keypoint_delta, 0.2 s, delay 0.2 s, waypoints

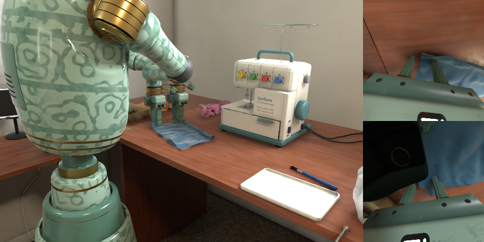R -107 398 1218, 4 100 -3, 49 -4 -87, 43. L -15 398 1271, 1 100 -3, 50 -3 -87, 43. Base. Camera 416, 0 31 95, 100 0 0

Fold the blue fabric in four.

R500505500 L500505500
